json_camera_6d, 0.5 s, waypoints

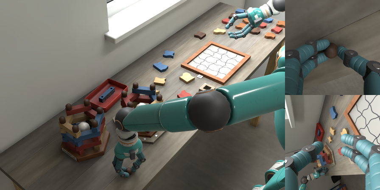R 388 -285 1459, -85 44 28, 51 62 59, 28, tips 0 -23 146, 12 22 147, -12 22 147. L -44 251 1106, 0 77 64, 93 -24 29, 10, tips 0 14 144, 12 -13 146, -12 -13 146. Base. Camera 924, 0 -76 -65
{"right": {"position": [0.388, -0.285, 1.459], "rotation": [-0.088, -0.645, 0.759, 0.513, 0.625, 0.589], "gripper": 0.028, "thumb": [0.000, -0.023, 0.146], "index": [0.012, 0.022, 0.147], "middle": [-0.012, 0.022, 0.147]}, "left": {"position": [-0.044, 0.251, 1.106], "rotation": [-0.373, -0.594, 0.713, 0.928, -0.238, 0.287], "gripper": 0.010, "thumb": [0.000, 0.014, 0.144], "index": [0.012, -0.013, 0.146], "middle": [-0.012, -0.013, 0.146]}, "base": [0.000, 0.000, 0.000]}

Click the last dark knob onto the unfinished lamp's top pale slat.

{"right": {"position": [0.388, -0.285, 1.458], "rotation": [-0.088, -0.644, 0.760, 0.513, 0.625, 0.589], "gripper": 0.028, "thumb": [0.000, -0.023, 0.145], "index": [0.012, 0.022, 0.147], "middle": [-0.012, 0.022, 0.147]}, "left": {"position": [-0.037, 0.198, 1.089], "rotation": [-0.373, -0.594, 0.713, 0.928, -0.238, 0.287], "gripper": 0.000, "thumb": [0.000, -0.007, 0.134], "index": [0.012, 0.005, 0.138], "middle": [-0.012, 0.005, 0.138]}, "base": [0.000, 0.000, 0.000]}
